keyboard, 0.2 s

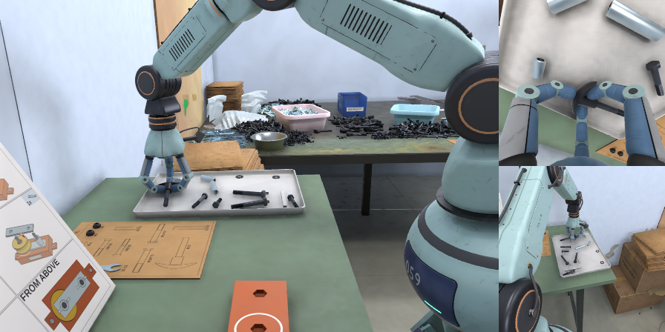R -198 343 909, 0 100 0, 8 0 -100, 18, tips 0 -18 132, 14 8 132, -15 8 132. Base. Camera 351, -1 30 95, 100 3 0

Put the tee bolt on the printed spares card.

> r10 x15
